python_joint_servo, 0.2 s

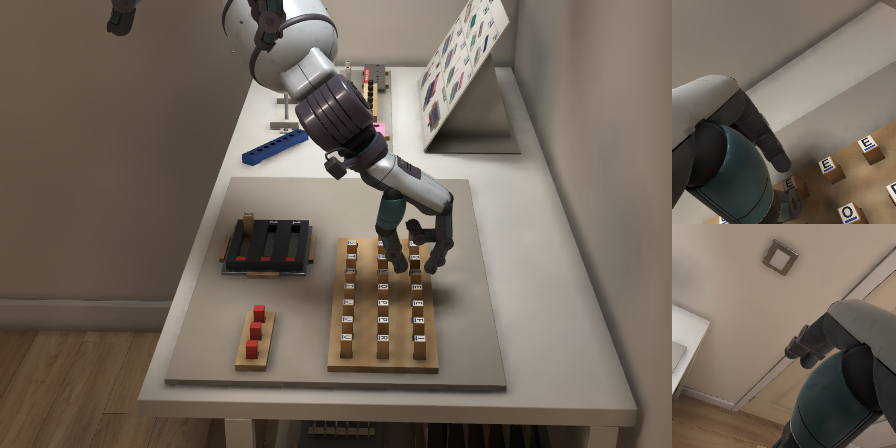R joints 99 50 -64 114 -114 94 -123, 669 -182 522, 0 0 -100, 100 0 0, 119, tips 21 -14 152, 30 130 154, 6 130 155. L joints 95 36 -116 81 46 -48 84, 832 227 67, 0 1 -100, -98 -20 0, 9, tips 21 -37 153, 23 -80 155, 9 -54 93. Torso joints 552. Camera 984 -1036 768, -19 87 -45, 98 21 -1
right.servo_j([1.727, 0.873, -1.125, 1.984, -1.993, 1.643, -2.142])
right.gripper.move(0.119)
right.move_thumb(0.021, -0.014, 0.152)
right.move_index(0.030, 0.130, 0.154)
right.move_middle(0.006, 0.130, 0.155)
left.servo_j([1.653, 0.635, -2.018, 1.407, 0.800, -0.835, 1.457])
left.gripper.move(0.009)
left.move_thumb(0.021, -0.037, 0.153)
left.move_index(0.023, -0.080, 0.155)
left.move_middle(0.009, -0.054, 0.093)
torso.move(0.552)

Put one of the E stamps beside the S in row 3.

right.servo_j([1.725, 0.873, -1.126, 1.984, -1.993, 1.642, -2.142])
left.servo_j([1.637, 0.625, -2.027, 1.389, 0.785, -0.819, 1.473])
left.move_index(0.023, -0.079, 0.155)
